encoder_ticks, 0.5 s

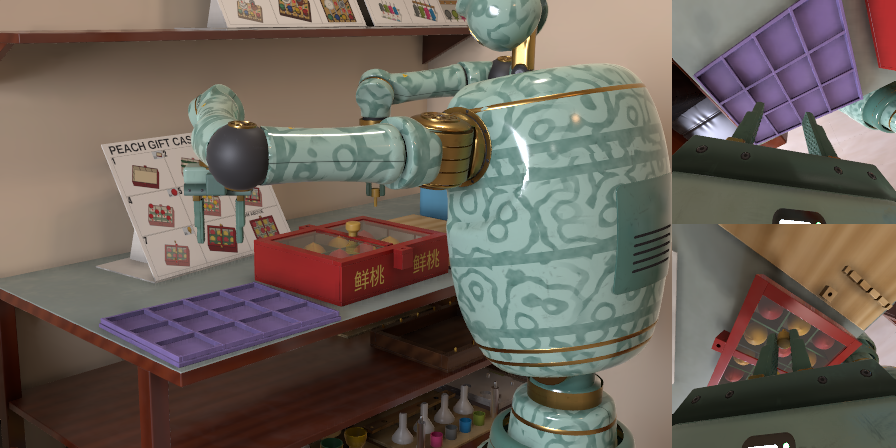R joints 117 24 -101 91 -109 102 -102, 537 -97 159, -1 0 -100, -70 -71 1, 17. L joints 111 77 -91 114 134 -117 32, 444 389 157, 0 -1 -100, -70 -72 1, 54. Torso joints 226. Base. Camera -762 1310 523, 69 -69 -22, -70 -71 0
3381,2324,894,3084,810,3210,882,17,3313,2928,1011,3347,3571,717,2414,54,226,0,0,2048

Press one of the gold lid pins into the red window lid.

3335,2049,876,2670,835,3219,742,0,3313,2929,1011,3347,3571,718,2412,54,226,0,0,2048
